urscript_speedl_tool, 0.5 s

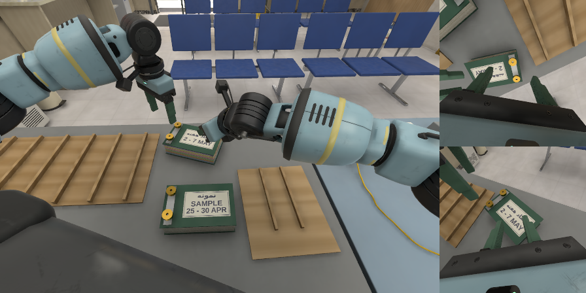R -36 364 401, -48 67 57, 76 -2 65, 40. L -172 337 440, 0 100 -1, -75 0 66, 80. Base. Head 18 48. Camera 507, 0 74 67, 100 0 0

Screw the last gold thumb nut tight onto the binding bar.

halt
